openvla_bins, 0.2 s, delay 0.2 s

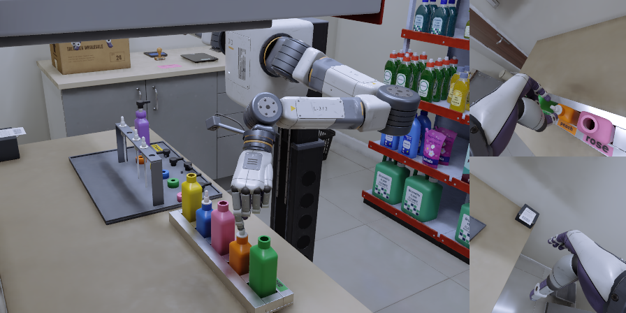R -503 -395 1717, -1 92 39, -90 16 -40, 96, tips 15 -12 123, 21 106 124, 4 106 125, -13 107 122, -28 104 102. L 16 125 974, -3 94 34, 21 -33 92, 16, tips 15 -25 125, 15 -68 126, 7 -44 66, -10 -42 59, -22 -41 54. Base. Camera 640, 1 -92 -39

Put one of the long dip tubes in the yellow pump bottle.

128 128 128 128 128 128 255 128 128 128 128 128 128 128 128 128 128 128 128 128 128 128 108 112 153 129 128 128 47 128 128 128 128 128 128 127 127 130 128 128 128 128 128 129 128 128 128
